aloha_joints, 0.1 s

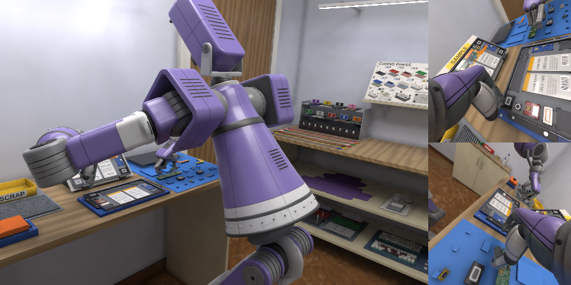R joints 98 49 -91 108 97 -46 -41, 428 -67 843, 0 4 -100, 1 100 4, 25, tips 16 19 106, 16 75 107, 7 44 74, -10 40 66. L joints 66 67 -51 110 76 -50 -10, 483 234 855, 0 0 -100, -71 71 0, 0, tips 21 -44 80, 18 -45 124, 7 -43 74, -10 -40 66. Torso joints 415. Base. Camera -536 728 1316, 64 -72 -25, -74 -67 5
[1.157, 1.161, -0.898, 1.915, 1.319, -0.877, -0.176, 0.00, 0.021, -0.044, 0.080, 0.018, -0.045, 0.124, 0.007, -0.043, 0.074, -0.010, -0.040, 0.066, 1.703, 0.859, -1.594, 1.886, 1.698, -0.804, -0.713, 0.26, 0.016, 0.019, 0.106, 0.016, 0.075, 0.107, 0.007, 0.044, 0.074, -0.010, 0.040, 0.066, 0.415, 0.000, 0.000, 0.000]

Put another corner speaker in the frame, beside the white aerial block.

[1.156, 1.162, -0.897, 1.914, 1.320, -0.877, -0.178, 0.00, 0.022, -0.044, 0.080, 0.017, -0.047, 0.124, 0.007, -0.043, 0.074, -0.009, -0.041, 0.066, 1.682, 0.982, -1.572, 1.922, 1.739, -0.846, -0.811, 0.26, 0.016, 0.019, 0.106, 0.017, 0.075, 0.107, 0.007, 0.044, 0.074, -0.010, 0.040, 0.065, 0.415, 0.000, 0.000, 0.000]
